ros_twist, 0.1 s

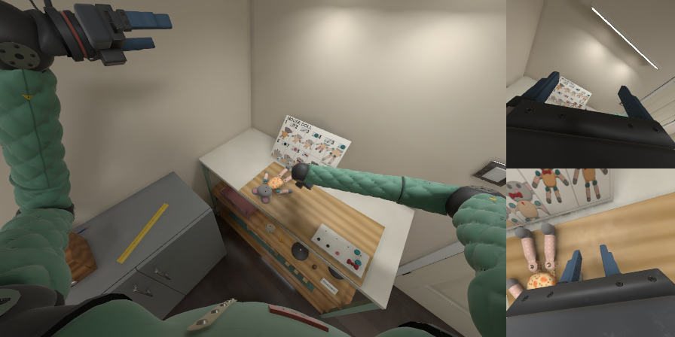R 745 -233 884, 39 -31 -87, -64 -77 -1, 35. L 578 247 1558, 76 -64 -7, -58 -73 37, 110. Base. Camera 143 7 1617, 69 5 -72, 7 -100 0

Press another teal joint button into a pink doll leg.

right_twist: {linear: {x: -0.196, y: -0.118, z: 0.015}, angular: {x: -0.17, y: -0.25, z: 0.46}}
right_gripper: {position: 0.035}
left_twist: {linear: {x: 0.003, y: 0.002, z: -0.002}, angular: {x: 0.00, y: 0.00, z: 0.00}}
left_gripper: {position: 0.110}
cmd_vel: {linear: {x: 0.000, y: 0.000}, angular: {z: 0.00}}
